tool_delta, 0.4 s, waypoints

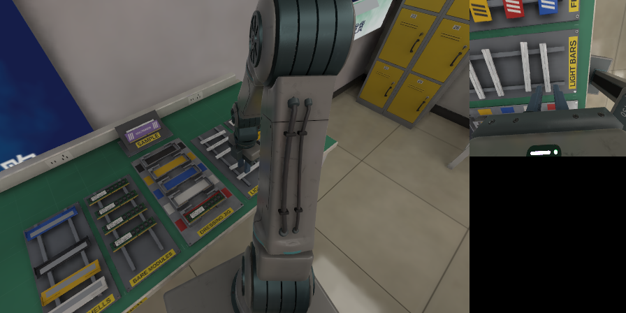R 31 612 484, 0 100 0, 64 0 -77, 22. Base. Camera 674, 0 76 65, 100 0 0

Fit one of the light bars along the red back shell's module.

R531497516501501500500 B500500500
